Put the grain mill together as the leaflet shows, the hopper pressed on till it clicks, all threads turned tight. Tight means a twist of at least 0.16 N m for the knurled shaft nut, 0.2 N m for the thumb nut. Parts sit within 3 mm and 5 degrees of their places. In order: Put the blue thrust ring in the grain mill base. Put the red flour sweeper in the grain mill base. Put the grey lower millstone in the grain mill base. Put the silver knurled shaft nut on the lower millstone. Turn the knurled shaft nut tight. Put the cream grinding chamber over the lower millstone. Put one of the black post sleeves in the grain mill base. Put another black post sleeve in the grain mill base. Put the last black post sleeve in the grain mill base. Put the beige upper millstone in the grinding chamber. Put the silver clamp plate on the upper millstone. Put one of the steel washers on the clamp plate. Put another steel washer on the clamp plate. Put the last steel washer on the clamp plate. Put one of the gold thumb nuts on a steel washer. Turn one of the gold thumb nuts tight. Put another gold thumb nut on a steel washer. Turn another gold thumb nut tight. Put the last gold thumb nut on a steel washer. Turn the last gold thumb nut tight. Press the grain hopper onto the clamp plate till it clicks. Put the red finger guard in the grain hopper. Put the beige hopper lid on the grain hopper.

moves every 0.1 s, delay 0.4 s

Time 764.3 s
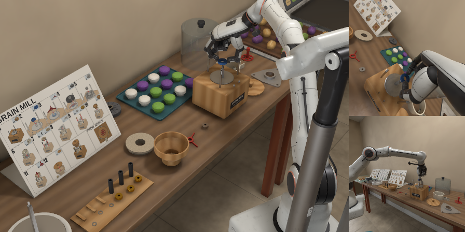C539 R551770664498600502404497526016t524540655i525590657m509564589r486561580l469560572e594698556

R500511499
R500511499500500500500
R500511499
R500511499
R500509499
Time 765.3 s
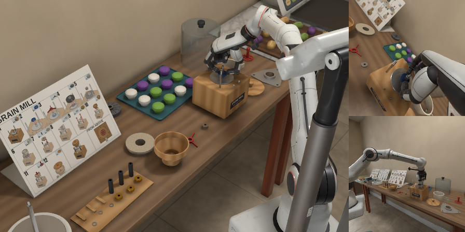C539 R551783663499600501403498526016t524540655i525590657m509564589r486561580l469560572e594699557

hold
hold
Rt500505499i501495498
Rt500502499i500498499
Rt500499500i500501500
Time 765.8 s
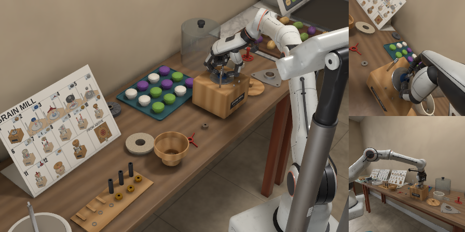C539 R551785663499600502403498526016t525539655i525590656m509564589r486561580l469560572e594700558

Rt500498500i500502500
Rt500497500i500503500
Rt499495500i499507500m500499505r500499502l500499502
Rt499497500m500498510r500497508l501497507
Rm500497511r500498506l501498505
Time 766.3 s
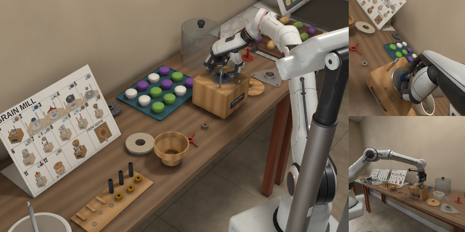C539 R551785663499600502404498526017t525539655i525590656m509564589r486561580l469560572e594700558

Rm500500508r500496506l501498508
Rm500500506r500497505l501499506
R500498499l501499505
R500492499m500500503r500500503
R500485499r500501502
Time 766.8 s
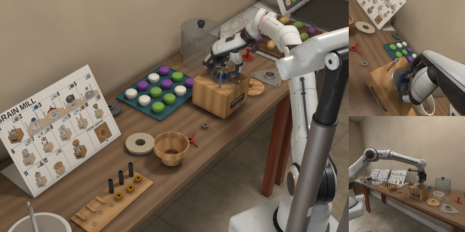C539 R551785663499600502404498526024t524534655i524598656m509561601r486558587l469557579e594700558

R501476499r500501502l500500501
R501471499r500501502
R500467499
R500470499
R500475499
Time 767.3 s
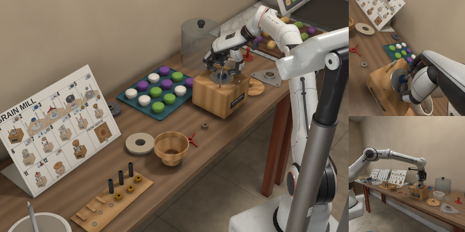C539 R551780663499600502404498526024t524534655i524598656m509562605r486557593l470556584e594699557

R500481499
R500489499
R500496499
R500499499
hold
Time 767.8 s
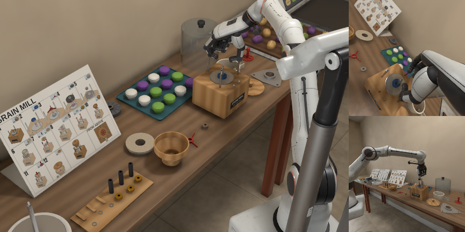C539 R551765663499600502404498526024t524534655i524598656m509562605r486557594l469556585e594697555

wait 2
R500492496t500507499i501495500
R499485492t500512499i501489500
R498486485500501500500t500502499i500499499m500500499
R496494478499502499500t500503499i500497498m500500497r500500497l501500497
R493501466499504499500t500499500i500496500m500500501r499500500l501500500
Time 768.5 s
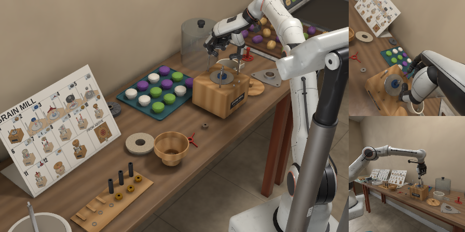C539 R551764663499600502404498526024t524535655i524598656m509562605r486557594l469556585e594697555

R491504456500505499500t500501501i500496501m500500501r500500501
R490505448500505500500t500503501i500496501m500500502
R489507447499504500500t500504500
R486512450499505499500
R482519453499505499500t501502499i501496499m500500499r500500499l500500499
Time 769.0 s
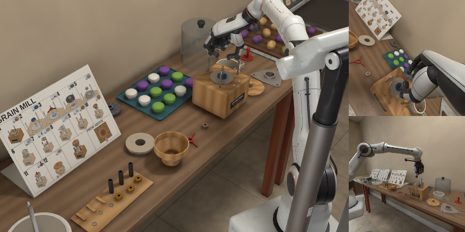C539 R549761651499600501405499531012t524542654i525589656m509562605r486557593l470556584e594685540

R479526458499505501500t501500500i500499500m500501500r499500500l500499500
R478532465500505502500t500501500i500497499l500500499
R476538473501505503500i500501500m500500501l500500501
R474541479501505504500i500501500
R474543483501505504500l501500500
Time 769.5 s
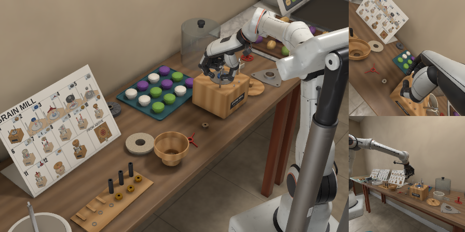C539 R541769625500600501408500540006t525546654i525586656m509561605r486557593l470555584e594674518

R474544485502505503500
R479542489502504503500
R485540492501503502500
R492534496501502502500
R497526498
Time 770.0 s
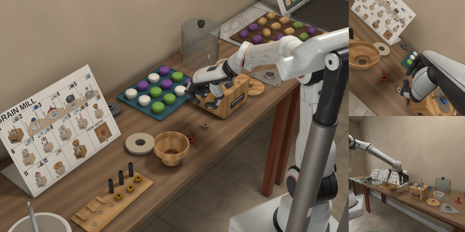C539 R528788613496600502412495548006t524547654i525587656m509562605r485557594l469555585e592674516

R500512500
hold
R501499500
hold
hold
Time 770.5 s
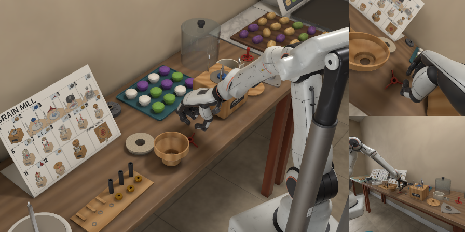C539 R521809609493600504415492552006t524547654i525587656m509562605r485557594l470555585e586677524

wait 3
R501499500
hold
hold
R500499500
hold
hold
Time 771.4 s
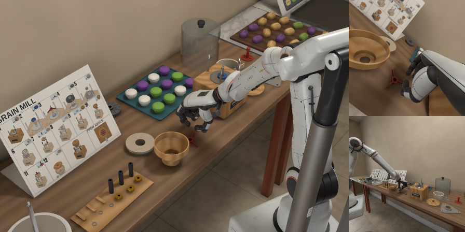C539 R521809609493600504415491552006t524547654i525587656m509562605r485557594l470555585e586677524

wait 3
R501508498
R502516497
R502519497
R501516498
R501515499
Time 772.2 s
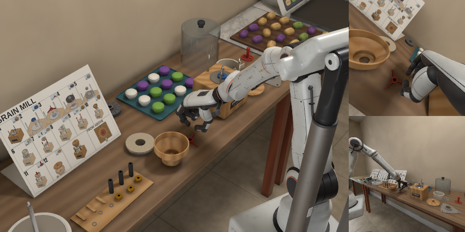C539 R521810609493600504415491552006t524547654i525587656m509562605r485557594l470555585e586678525

R501513499
R501507499
hold
Rt500499501
hold
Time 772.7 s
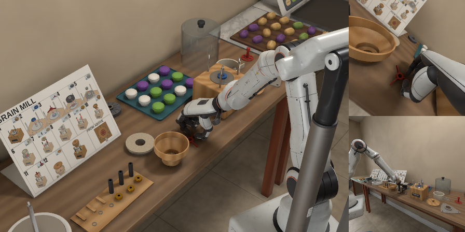C539 R521819609493600504415492552006t524547654i525587656m509562605r485557594l470555585e584680530

R500501500t500501501i500498500
Rt500504501i500495500
hold
Rt500503501i500495500
Rt500502501i501495500
Rt500502501i501495500
Rt500503500i501495500
Rt500503500i500495500
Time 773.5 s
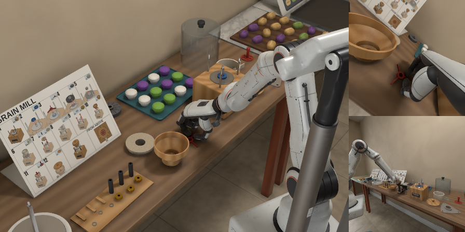C539 R521820609493600504415491552000t524551654i526583657m509561605r485557594l470555585e583681531

Rt500503500
Rt501500500i500499500
Rt501504498i501496498m500500497r500501497l500501498
R501501499t501507496i501492495m500499495r501500496l501500496
R501500499t501509496i501491495r500500496l501501496
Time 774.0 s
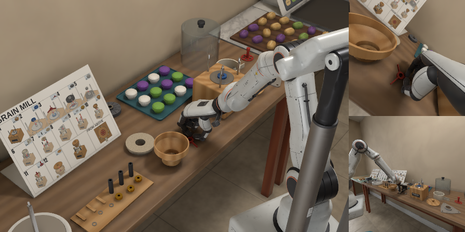C539 R521820609492600504415491552000t524554654i526576657m509561605r485557594l470555585e583681531

R501496499t501509496i502491495m500500495r500500496l501501496
R501492499m500500495r500500496l501501496
R501488499t501510496m500500495r500501496
R501486499m500500496r500501496l500501497
R500483500m500500496r500501496l500501497
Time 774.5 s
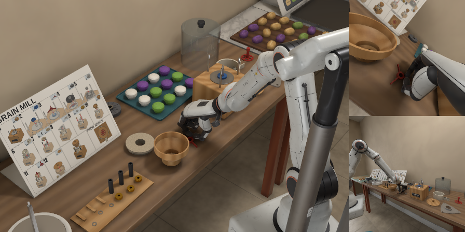C539 R521820609492600504415491552000t524555654i527575656m509561601r486557589l470556580e583681531

R500482500m500501496r500501496l500501497
R501487500
Rm500502498r499502498l500501498
R501499499500499500500
R500500499m500502498r499502498
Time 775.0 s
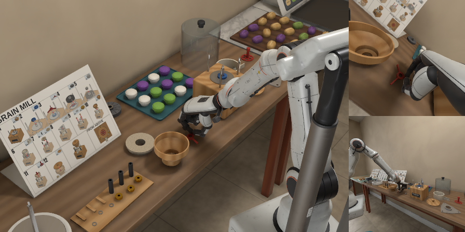C539 R521813609492600504415491552000t524556654i527575656m509561593r486558583l470558575e585678526

hold
R500497500
R501486500
R501473500
R501462499
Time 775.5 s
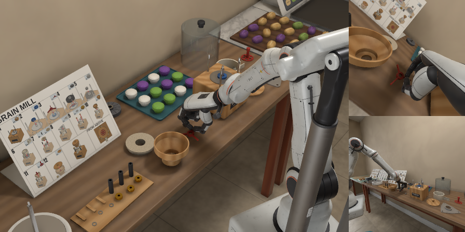C539 R521811609493600504415491551000t524556654i527575656m509564589r485560580l469559573e586678525

R500458499
R501457501
R503457504
R506458509
R509460514499501499500
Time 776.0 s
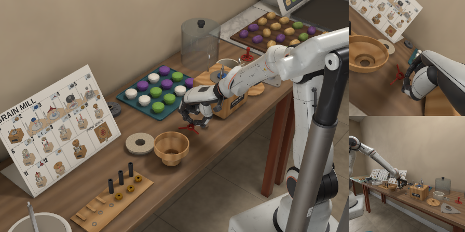C539 R521801609492600505415491551000t524556654i527575656m509564589r485560580l469559572e588675519

R513464521498503498500
R516469527497505498500
R518476531497505498500
R519479533498505497500
R520482534498506497500
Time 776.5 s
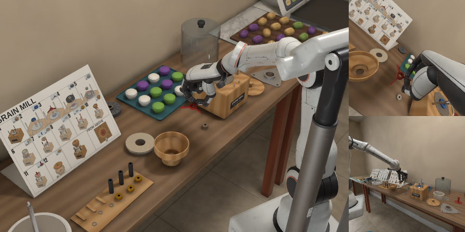C539 R524777614493600504415492553000t524556654i527575656m509564589r485560580l469559572e593672510

R521484535499506498500
R521488535500505499500
R522490536500505500500
R523492536501505501500
R522494535503505502500
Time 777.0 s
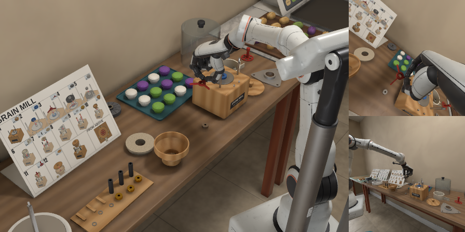C539 R534765631498600500421498561000t524556654i527575656m509564589r485560580l469559572e592675520

R523497536503506502500
R523499536503506502500
R520501531503506503500
R518502527504506503500
R513507520
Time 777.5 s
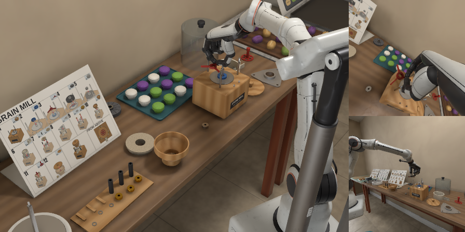C539 R546761651496600501427497569000t524556654i527575656m509564589r485560580l469559572e593680533

R508513513
R504518507
R503517503
R501511500501501500500
hold
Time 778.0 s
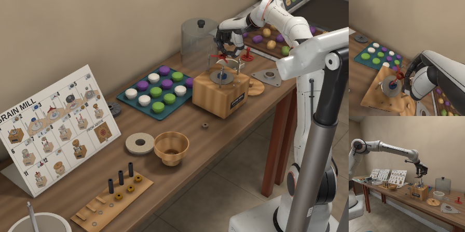C539 R555762666493600504434492574000t524556654i527575656m509564589r485560580l469559572e595684540

hold
hold
hold
hold
hold
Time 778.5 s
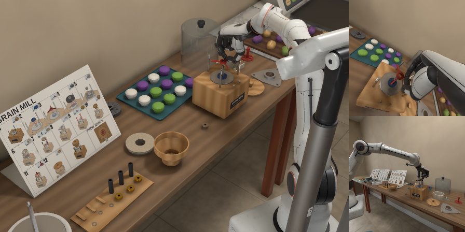C539 R556770668493600505434491575000t524556654i527575657m509564589r485560580l469559572e595686543

R501499499
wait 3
R501505498501500501500
R501512498502499501500
R501514498
R500512499
R500512499
R500512499
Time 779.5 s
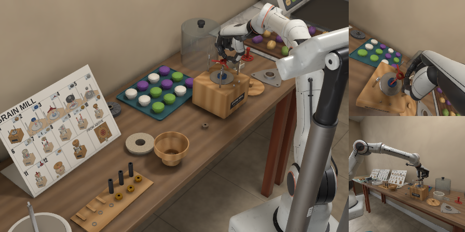C539 R556771668492599506434490574000t524556654i527575657m509564589r485560580l469559572e595686543

R501511499
R501511499
R501511499
R501511499
R500508499
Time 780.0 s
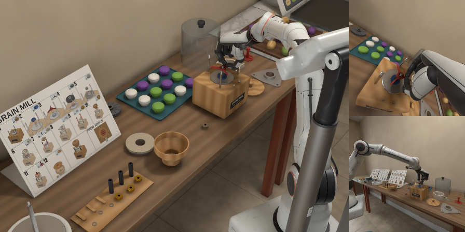C539 R556779668492599507433489574000t524556654i527575656m509564589r485560580l469559572e595687544

R500505499
hold
R501500499
hold
hold
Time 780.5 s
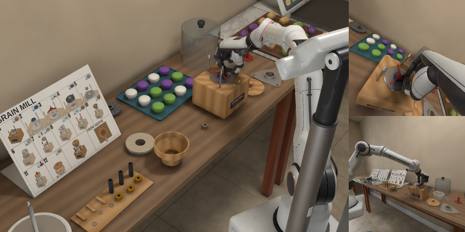C539 R556784668492599507433490574000t524556654i527575657m509564589r485560580l469559572e595688546

Rt501505498i501495498
Rt500499500i500499500
Ri500501500
Rt500498500i500502500
Rt500498500i500503500
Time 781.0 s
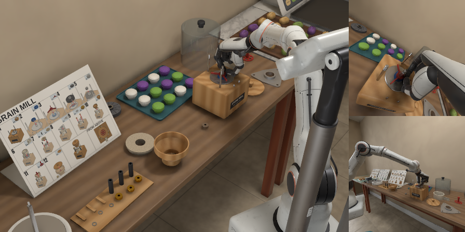C539 R556785668492599507433490574000t524556654i527575657m509564589r485560580l469559572e595688546

Rt500497500i500503500
R500499499t500494500i499507500m500498506r500500504l501498503
Rt500496500m500497510r500498505l501496505
Rt500498500i499504500m500497511r501496506l501498507
Rm499500509r500498507l500499504
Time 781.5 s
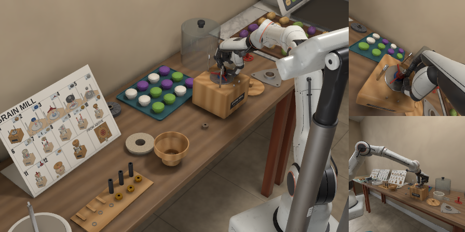C539 R556785668492599507433490574000t524553654i527578657m509564589r485560580l469559572e595688546

R500495499m499501506r500499506l500500503
R500489499m500500503r500501505l500500502
R500481499m500500502r500500503l501500502
R500475499r500500503l501500502
R500468499l501500503
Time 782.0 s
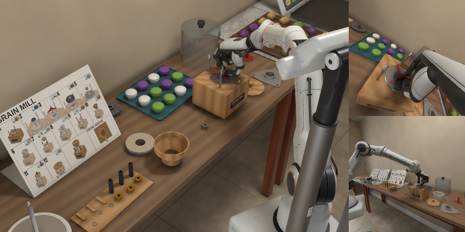C539 R556784668492599507433489574003t524549654i526585657m509561603r486557590l469556580e595688545

R500464499
R500464499
R500467499
R500473499
R500479500
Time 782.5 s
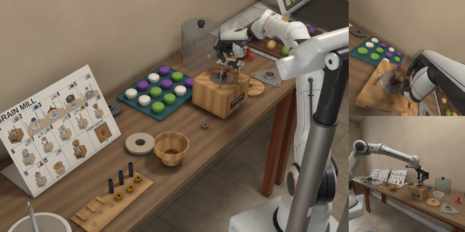C539 R556770668492599507434489574003t524549654i526585657m509561605r486557594l470556584e596686542

R500486499
hold
hold
hold
hold
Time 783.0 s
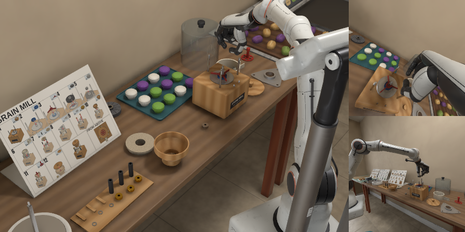C539 R556758668492599507434489574003t524549654i526585657m509561605r486557594l470556584e596684540

hold
B504495505
B512487513
R501500501 B521478523
B529470531
B535464538
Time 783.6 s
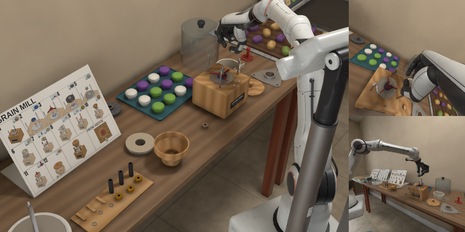C539 R555757668492599507433489574003t524549654i526585657m509561605r486557594l470556584e596684541

B541459544
B544456547
B546454550
B545455549
B543457547
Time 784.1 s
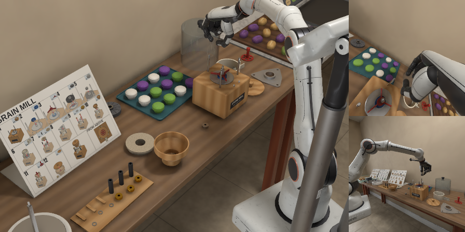C539 R539757683491599506425489565003t524549654i526585657m509561605r486557594l470556584e594684561

B539460543
B533466536
B526473528
B518481520
B509490511
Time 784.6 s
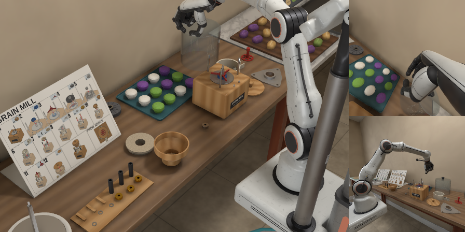C539 R514757699490599504415490552003t524549654i526585657m509561605r486557594l470556584e590684585

hold
hold
hold
hold
hold
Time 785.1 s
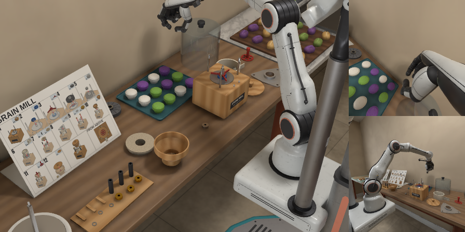C539 R502757705490599503411490545003t524549654i526585657m509561605r486557594l470556584e585684600

R501498499t500494507i499506507m500500508
Rt500476519i498528520m499504530
Rt498453522i502549521m497545564
Rt499448512i505551509m499577560
Rt498462501i507528500m501570534
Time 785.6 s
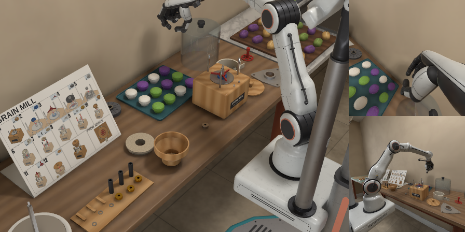C539 R502757705490599503411489545005t524547656i525586659m509561607r486557594l470556584e585684600

Ri507513498m503540506
Ri505505499m502519500
Rm501510500
hold
hold
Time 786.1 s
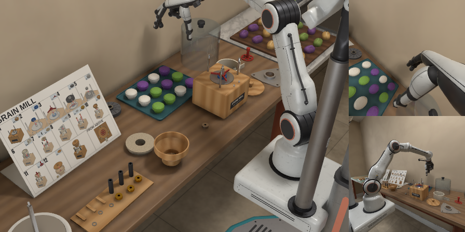C539 R502757705490599503411489545131t522488676i530644678m508636678r486557594l470556584e585684600

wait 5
R494502487500499499500t499507501i500495501m500497500
R488505473499498498500t499513501i500489501m500491500
R482508460499497497500t500515501i500487500m500488500
R478509454499496497500t500512500i500489500m500488500
R475510451499495497500t500505500i500491500m500488500
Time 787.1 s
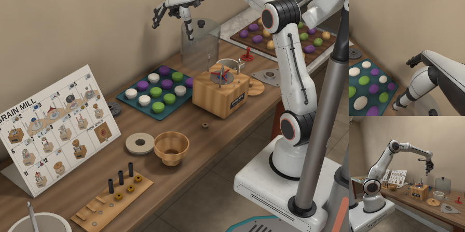C539 R501757703490599503411490545136t522487676i534647678m509648678r486557594l470556584e585684599

R474510453499496496500t500504500i500495500m500495500
R470511455498496496500i500497500m500495500
R466511458498495497500t500508500m500499500r500500499
R463511462499495498500t500501500m500498500r499500500
R460510466500496499500r499500500
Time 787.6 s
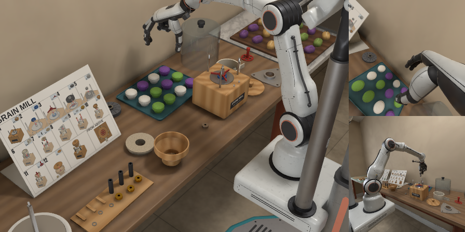C539 R490762682495600501408495539105t521503677i534629678m509631678r486557594l470556584e584680590

R456510470500496500500r500500501
R453510474499496501500
R453512478500496501500
R453514480500496501500
R457520483500496502500r500500499
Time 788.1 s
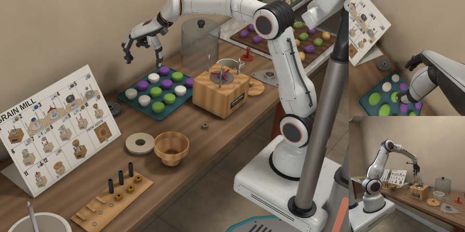C539 R468769660501600500405501531100t521506677i534628678m509628678r485557594l470556584e574681586

R465525487500496502500
R474532490
R480537493
R489540496
R495539498
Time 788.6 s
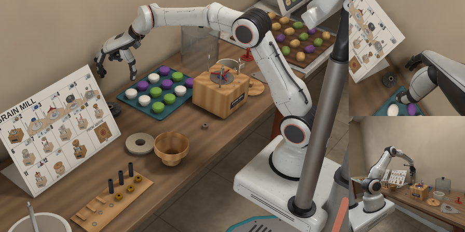C539 R446778650501600500403501525101t521506677i534628678m509628678r486557594l470556584e562689588

R499533501
R500525502
R501514503
Rm499503500
hold
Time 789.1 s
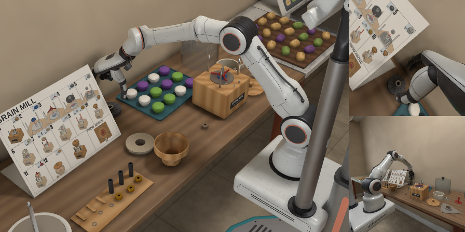C539 R437798647500600500403500523100t521506677i534628678m509626678r486557594l470556584e553697591

hold
Rm498503499
Rm498504499
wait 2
R502507504
R503515504499500498500
R503519504m498504500
R503517504
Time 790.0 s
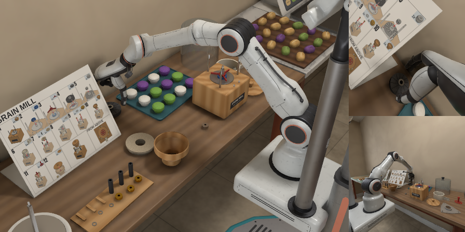C539 R437804647499600500403499522100t521506677i534628678m509626678r486557594l470556584e551699592

R503515504
R502514503t500502500i500498500m499499500
R502508503t500504500i500496500m500496500
R502503502t500504500i500496500m500495500
Rt500504500i500496500m500495500
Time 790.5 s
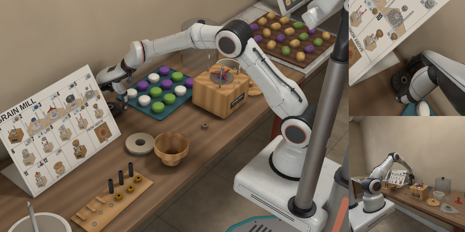C539 R438811647499600501402499521101t521506677i534628678m509628678r486557594l470556584e550701593

Rt500504500i500496500m500495500
Rt500504500i500496500m500495500
Rt500504500i500496500m500495500
Rt500499500i500501500m500495500
Rt500505500i500498500m500497499
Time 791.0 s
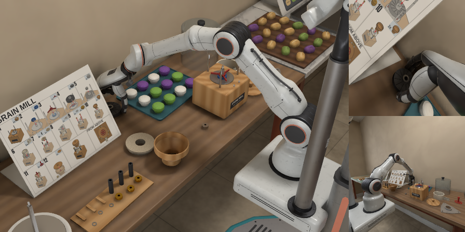C539 R438814647500600500402500522091t522511677i534622678m509622678r486557594l470556584e548703594

R501499500t500517499i499492500m500493499r500501497l500500497
Rt501530497i499486499m500487497r500500496l501500496
Rt502532496i499485499m500485497r500500496l501501496
R501498500t502533496i499483499m500483497r500500496l501501496
R501495500r500500496
R501491500r500501496l500501497
R501486500t502533495r500501496l500501497
